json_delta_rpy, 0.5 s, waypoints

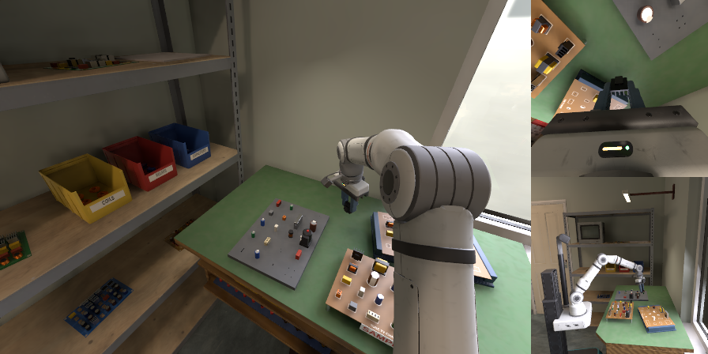R 682 83 150, 14 -15 -98, 74 67 0, 29. Base. Camera 9 176 659, 81 25 -54, 30 -96 0

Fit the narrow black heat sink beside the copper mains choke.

{"arm": {"position": {"x": 82.6, "y": -113.4, "z": -5.4}, "rotation": {"roll": -0.5, "pitch": -0.4, "yaw": 34.3}, "grip": 0.00}}
